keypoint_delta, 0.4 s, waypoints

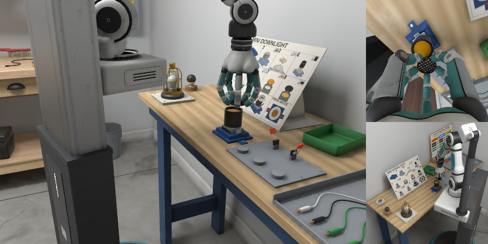R 166 277 911, 0 100 -1, 41 -1 -91, 42, tips 0 -28 147, 27 -9 147, 16 23 147, -18 24 147, -28 -9 147. Base. Camera 405, 0 36 93, 100 0 0

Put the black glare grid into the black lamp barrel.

R494505529505500489493501515t500506498i493502497m495493497r505495498l506502498 B500500500
